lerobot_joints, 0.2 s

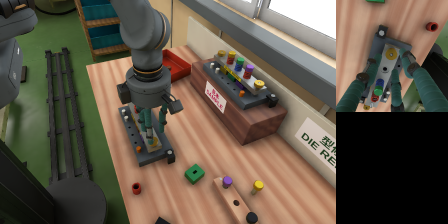R joints -34 82 47 100 -10 38 150, 449 -200 118, 0 1 -100, -46 -89 0, 44. Torso joints 864. Base. Camera 336 -571 580, 28 65 -70, 92 -39 1
{"j1.pos": -34.1, "j2.pos": 82.1, "j3.pos": 47.0, "j4.pos": 100.5, "j5.pos": -9.8, "j6.pos": 38.2, "j7.pos": 149.8, "grip.pos": 34, "t1.pos": 863.9, "forward.pos": 0.0, "left.pos": 0.0, "turn_left.pos": 0.0}

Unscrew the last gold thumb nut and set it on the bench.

{"j1.pos": -34.8, "j2.pos": 82.7, "j3.pos": 48.5, "j4.pos": 100.5, "j5.pos": -9.4, "j6.pos": 35.6, "j7.pos": 150.8, "grip.pos": 34, "t1.pos": 864.0, "forward.pos": 0.0, "left.pos": 0.2, "turn_left.pos": 0.0}
